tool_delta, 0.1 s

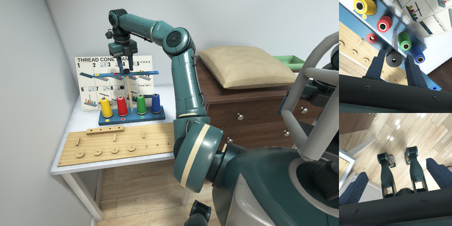R 446 353 400, 0 100 0, 87 0 -50, 110. L -185 365 713, 0 100 0, 78 0 63, 38. Base. Camera 1417, 3 66 75, 100 -4 0

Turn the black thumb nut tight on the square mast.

R500500500 L500500500500500438500 B500500500
